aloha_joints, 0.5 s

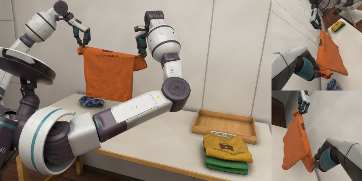R joints 147 45 -64 81 96 -83 -7, 823 -229 1267, 22 2 -98, 68 72 17, 0, tips 20 48 154, 30 64 155, 6 57 153. L joints 149 36 -62 71 99 -94 -28, 822 191 1294, 24 10 -97, -41 91 -1, 0, tips 19 -47 154, 28 -65 156, 6 -63 154. Torso joints 239. Base. Camera -501 -771 1487, 87 38 -30, 41 -91 3
[2.605, 0.632, -1.081, 1.245, 1.730, -1.633, -0.484, 0.00, 0.019, -0.047, 0.154, 0.028, -0.065, 0.156, 0.006, -0.063, 0.154, 2.562, 0.792, -1.113, 1.422, 1.668, -1.456, -0.127, 0.00, 0.020, 0.048, 0.154, 0.030, 0.064, 0.155, 0.006, 0.057, 0.153, 0.239, 0.000, 0.000, 0.000]

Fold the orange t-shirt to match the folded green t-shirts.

[2.592, 0.584, -1.082, 1.185, 1.705, -1.605, -0.510, 0.00, 0.024, -0.071, 0.145, 0.028, -0.047, 0.148, 0.007, -0.058, 0.152, 2.548, 0.768, -1.101, 1.325, 1.677, -1.458, -0.218, 0.00, 0.024, 0.069, 0.146, 0.029, 0.048, 0.149, 0.007, 0.054, 0.152, 0.240, 0.000, 0.000, 0.000]
